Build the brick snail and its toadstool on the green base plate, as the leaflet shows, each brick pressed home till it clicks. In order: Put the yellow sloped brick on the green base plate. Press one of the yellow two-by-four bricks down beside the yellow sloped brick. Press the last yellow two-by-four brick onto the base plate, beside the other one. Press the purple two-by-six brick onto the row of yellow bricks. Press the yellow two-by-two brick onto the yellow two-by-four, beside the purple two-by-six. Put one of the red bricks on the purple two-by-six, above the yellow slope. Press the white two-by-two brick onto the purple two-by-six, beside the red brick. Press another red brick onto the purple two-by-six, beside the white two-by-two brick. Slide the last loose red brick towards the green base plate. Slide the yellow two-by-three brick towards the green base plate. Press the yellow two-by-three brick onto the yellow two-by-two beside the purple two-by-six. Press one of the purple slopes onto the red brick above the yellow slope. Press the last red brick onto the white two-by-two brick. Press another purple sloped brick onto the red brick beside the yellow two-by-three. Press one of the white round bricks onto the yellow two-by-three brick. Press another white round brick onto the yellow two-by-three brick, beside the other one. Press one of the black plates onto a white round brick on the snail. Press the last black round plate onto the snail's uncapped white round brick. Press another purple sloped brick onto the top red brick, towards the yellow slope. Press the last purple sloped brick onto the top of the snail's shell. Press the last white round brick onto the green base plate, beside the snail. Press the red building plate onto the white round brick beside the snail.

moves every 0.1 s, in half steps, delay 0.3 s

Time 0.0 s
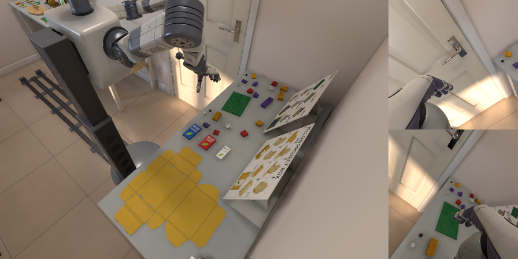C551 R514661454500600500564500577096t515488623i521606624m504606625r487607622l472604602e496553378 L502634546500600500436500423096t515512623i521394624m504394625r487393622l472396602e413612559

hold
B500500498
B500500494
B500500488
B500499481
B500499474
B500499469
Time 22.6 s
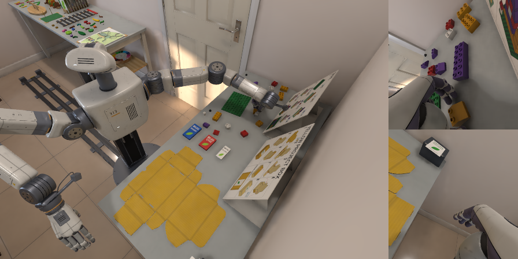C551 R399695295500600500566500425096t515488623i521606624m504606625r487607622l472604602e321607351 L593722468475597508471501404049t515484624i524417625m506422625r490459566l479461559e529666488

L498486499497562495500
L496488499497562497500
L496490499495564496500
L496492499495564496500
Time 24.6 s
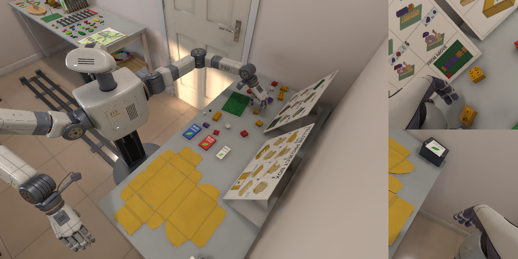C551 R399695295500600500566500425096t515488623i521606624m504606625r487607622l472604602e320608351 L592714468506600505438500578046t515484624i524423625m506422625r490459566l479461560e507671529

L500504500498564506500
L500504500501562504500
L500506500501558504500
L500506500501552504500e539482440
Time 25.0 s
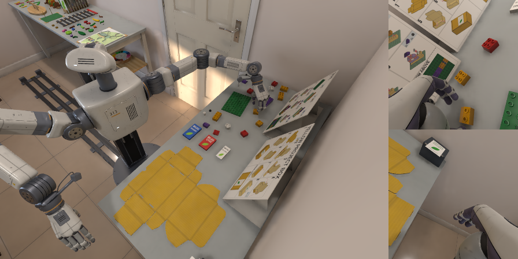C551 R399695295500600500566500425096t515488623i521606624m504606625r487607622l472604602e320608351 L592714468504600501472500596046t515484624i524423625m506422625r490459566l479461560e513668522

L500510500501542504500
L500514500499530502500
L500520500499518502500
L500514500
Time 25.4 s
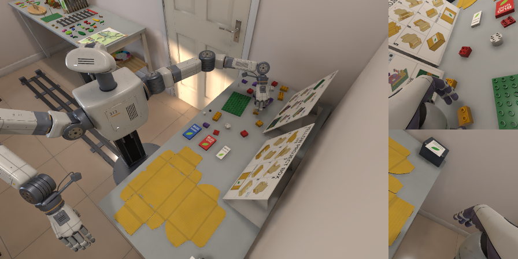C551 R399695295500600500566500425096t515488623i521606624m504606625r487607622l472604602e321607351 L592715468501600500511500599046t515484624i524423625m506422625r490459566l479461560e520665511

L500506500502502501500
hold
hold
hold
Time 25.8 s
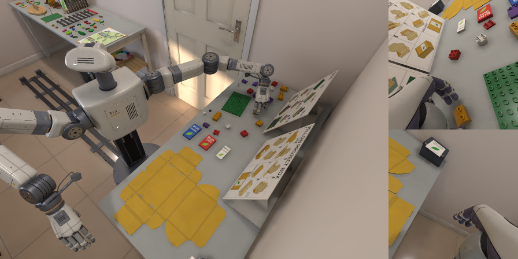C551 R399695295500600500566500425096t515488623i521606624m504606625r487607622l472604602e321607351 L592718468500600500522500598046t515484624i524423625m506422625r490459566l479461560e522666507

hold
L501516498500502500500t500496500i500505500m500505500
L501528496
L501528496t500496500i500505500m500505500
L501518498t500496500i500504500m500505500
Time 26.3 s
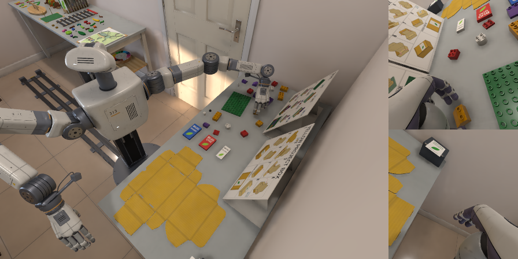C551 R399695295500600500566500425096t515488623i521606624m504606625r487607622l472604602e321607351 L592718468500600500522500598046t515484624i524423625m506422625r490459566l479461560e522666507

L500508500t500496500i500504500m500505500
Lt500496500i500504500m500505500
Lt500496500i500504500m500505500
Lt500499500i500504500m500505500
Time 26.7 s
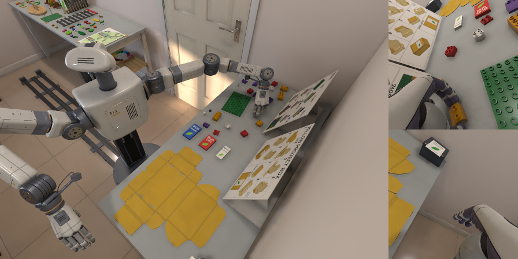C551 R399695295500600500566500425096t515488623i521606624m504606625r487607622l472604602e321607351 L592723467500600500523500597034t515478624i524429625m506429625r490459566l479461560e523667506

Li499500500m500501500
L499498502t501486497i499505499m500506498r500500499l500500499
L495488509500490500500t502473492i498510497m499511495r500500497l501500497
L490476520500478500500t503465487i498516495m499516493
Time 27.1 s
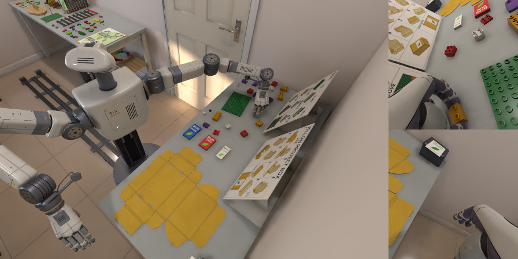C551 R399695295500600500566500425096t515488623i521606624m504606625r487607622l472604602e321607351 L592723467500600500523500597029t515478625i524433625m506434626r490459566l479461560e523667506

L482470534498462499500t503468488r500500497l501499497
L475476545498452499500t503467487i498517494m500518492r500500497l501500498
L471480552498444499500l500500498e427524592
Re498504501 L470484554499442502500r500500497l500500498e427534583
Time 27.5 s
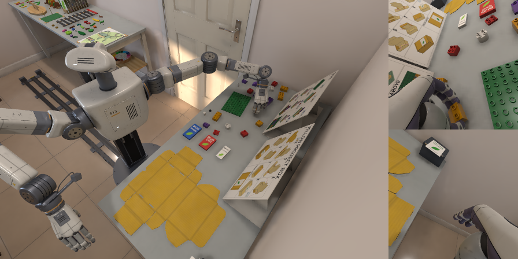C551 R399695295500600500566500425096t515488623i521606624m504606625r487607622l472604602e321607351 L590719471500600501509499600026t516474624i523433625m506434626r490459563l479461556e518667514

L471488552499440502500
L471490552498440501500r500499497l500499498
L472494555500440500500
L472494555500440500500
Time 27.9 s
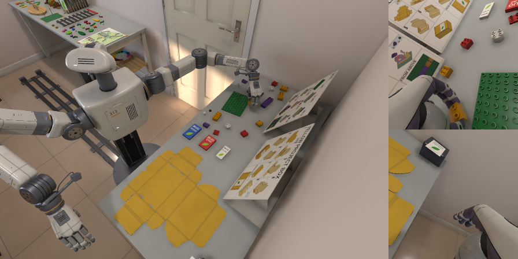C551 R399695295500600500566500425096t515488623i521606624m504606625r487607622l472604602e320607351 L584716481500600500469500595025t516474624i523433625m507434626r490460559l479460554e504672531

L473494551500444500500t502467487r500499498l500499498
L474498549499448502500
L478502542499454502500
L482506534500462500500e459504520
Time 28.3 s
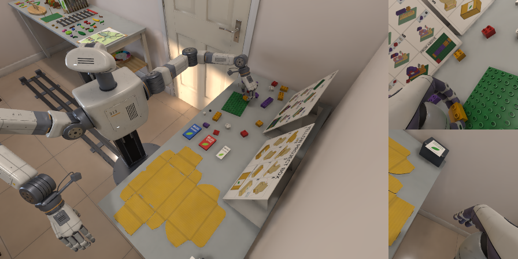C551 R399695295500600500566500425096t515488623i521606624m504606625r487607622l472604602e321607351 L579715492500600500434500575025t516474624i523433625m507434626r490459557l478459552e489676542

L487512523500472500500e472508513
L492518514500482500500
L496516507
L499510502500498500500
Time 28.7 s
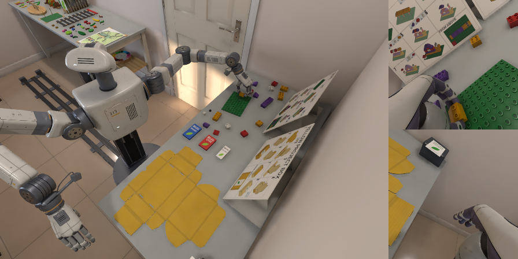C551 R399695295500600500566500425096t515488623i521606624m504606625r487607622l472604602e320608351 L575716499500600499416500554025t515474624i523433625m507434626r490458556l478459551e481676546

L499506502
hold
hold
hold
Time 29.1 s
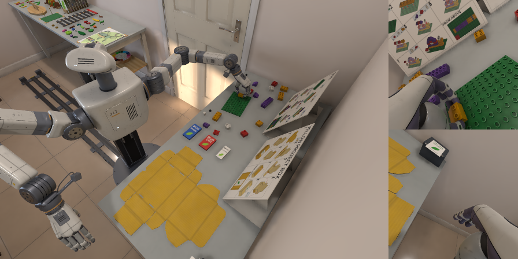C551 R399695295500600500566500425096t515488623i521606624m504606625r487607622l472604602e320608351 L574718500500600499414500551025t515474624i523433625m507434626r490458556l478459551e479677546

L498508499502498501500
L498514499504498499500
L498514499
L500510500
hold
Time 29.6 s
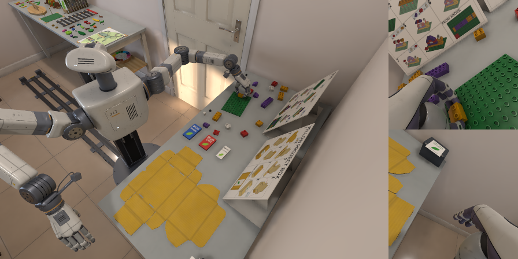C551 R399695295500600500566500425096t515488623i521606624m504606625r487607622l472604602e320608351 L574720500500600501414500550025t515474624i523433625m507434626r490458556l478459551e479676546

L499502498
L501502498
L502502501t504467487i499516495m498518492r499499500
L504504501
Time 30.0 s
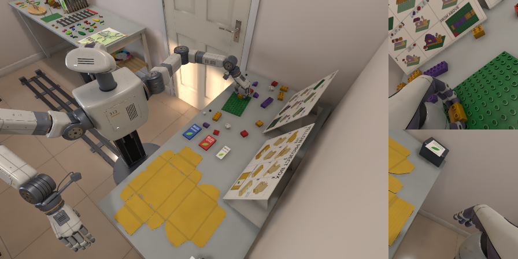C551 R399695295500600500566500425096t515488623i521606624m504606625r487607622l472604602e320608351 L574721500501600501414500550025t515474624i523434625m507434625r490458556l478459551e479676547

L502504499
L500506500
L499508502
L497520503499500502500
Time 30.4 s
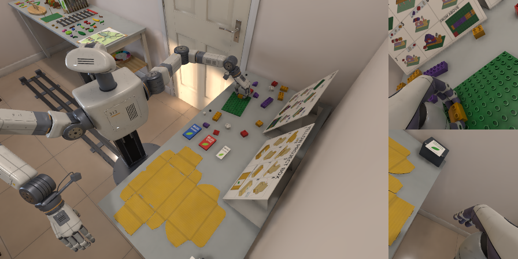C551 R399695295500600500566500425096t515488623i521606624m504606625r487607622l472604602e320608351 L574721500500600501414500550025t515474624i524434625m507434625r490457556l478459551e479676546

L495532505501500504500
L496532505
L496530505
hold
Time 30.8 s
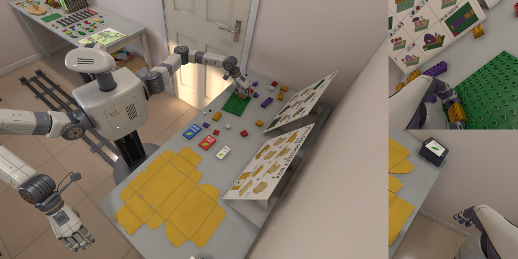C551 R398695295500600500566500425096t515488623i521606624m504606625r487607622l472604602e320608351 L574722500501600501414500550025t515474624i524433625m506433625r489457556l478459551e479676546

hold
L496536507493498510500t505461483i497520493m499521491
L495540509486498515500t505460482i497521493
L495542509488500513500t505459481m499522490
L496542507495500509500
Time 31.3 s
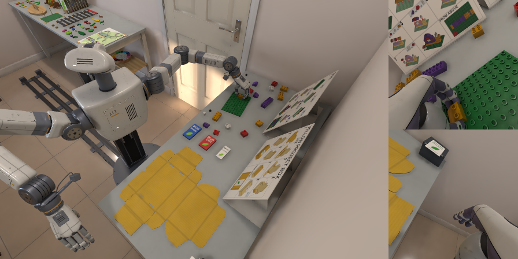C551 R398695295500600500566500425096t515488623i521606624m504606625r487607622l472604602e320608351 L574722500500600501414500550025t515474624i524433625m506433625r489457556l478459551e480676546

hold
hold
L496520501509502498500t502478493i498511497m498512496
L499504498517502490500t501500500i499500500m500501500
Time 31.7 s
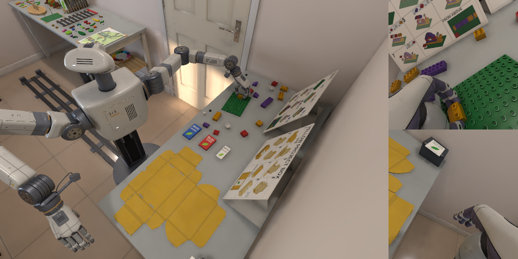C551 R398695295500600500566500425096t515488623i521606624m504606625r487607622l472604602e320608351 L574722501496600493413500549025t515473624i525433625m508433625r489457556l478459551e480677546

L499500496515502492500t500502500i500498500m500498500
L497496497t500503500i500496500m501496500
L489480489500500500500t500510500i500489500m500490500r500501502l500501501e496504501
L477462477496500501500t500511500i500489500m499490500r500501504l501502505
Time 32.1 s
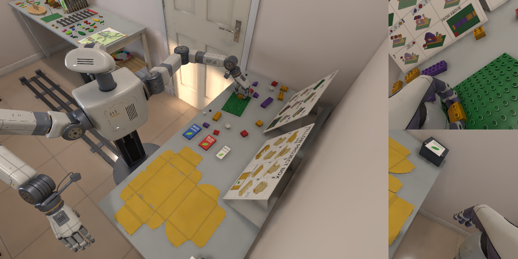C551 R399695295500600500566500425096t515488623i521606624m504606625r487607622l472604602e320608351 L574722500500600500413500550028t516475624i524433625m508432625r489457556l478459551e479676547

L457456455493502504500t500507500i499494500m498494500
L435462434490502507500t500501500m498499500r500501506
L422470422488502507500i499501500l500500502e477502508
L419478419488502507500i500501500r500501505l500500502e477508508
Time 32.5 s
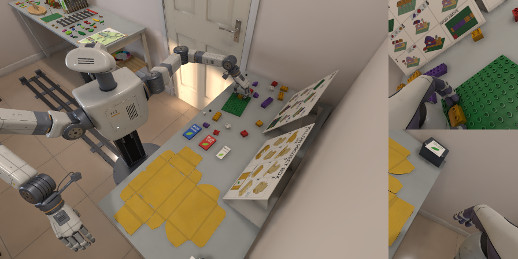C551 R399695295500600500566500425096t515488623i521606624m504606625r487607622l472604602e320607351 L569716496499600498414500550049t515485624i524421625m508422625r490458560l479461555e477676547

L419486419487502509500r500500502e484508504
L419492417487502509500r500500502l501500502e486506504
L421500420487502509500e491502502
L423508425487502509500l500500502e491502504
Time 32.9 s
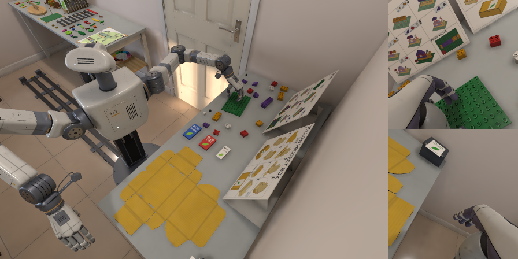C551 R399695295500600500566500425096t515488623i521606624m504606625r487607622l472604602e320608351 L555711481495600492414500551047t515484624i524422625m506422625r490460565l478461557e473677549

L435516436488502507500l500500501e496502499
L448522448490502506500e498502499
L466530466e498502501
L483532481497500503500e500502500
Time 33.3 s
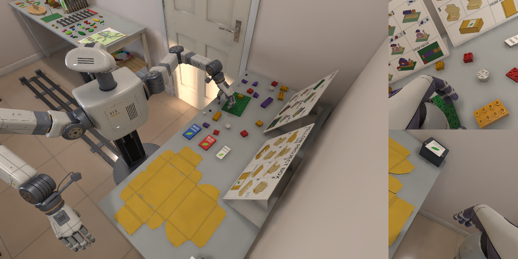C551 R399695295500600500566500425096t515488623i521606624m504606625r487607622l472604602e321607351 L538712463489598482415500552047t515484624i524422625m506422625r490459566l478461559e471677549

L493522494
hold
L500502500
hold
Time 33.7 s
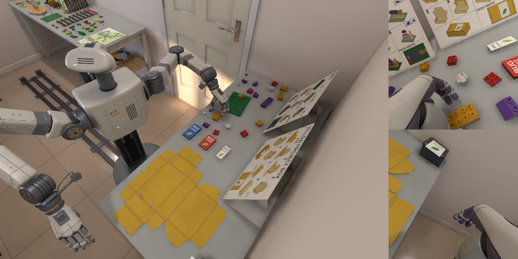C551 R399695295500600500566500425096t515488623i521606624m504606625r487607622l472604602e320607351 L533717459487597480415500553047t515484624i524422625m506422625r490459566l478461559e471677549

hold
L502516501t500495500i500505500m500505500
L504530499
L502530499i500505500m500505500
L502518501t500496500i500505500m500505500
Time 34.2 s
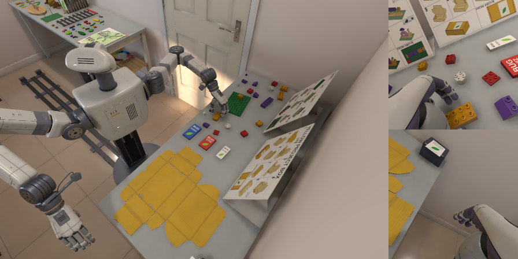C551 R399695295500600500566500425096t515488623i521606624m504606625r487607622l472604602e321607351 L533717458487597479415500553047t515484624i524422625m506423625r490459566l478461559e471677549

L499508502i500505500m500505500
Lt500496500i500505500m500505500
Lt499496500i500505500m500505500
Lt499499500i500505500m500505500
